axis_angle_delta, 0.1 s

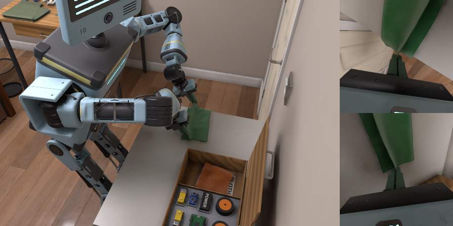R 417 75 39, 49 7 -87, 86 11 50, 2. L 399 310 36, 50 13 -86, -85 -11 -51, 2. Base. Camera 642 -878 1096, -22 69 -69, 96 29 -2

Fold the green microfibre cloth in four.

right position: -0.2 0.0 -0.4; rotation: -0.17 -0.99 0.00 1.1; gripper: 0.0
left position: -0.1 0.0 -0.3; rotation: -0.22 -0.87 -0.44 1.1; gripper: 0.0
base: 0.0 0.0 0.0
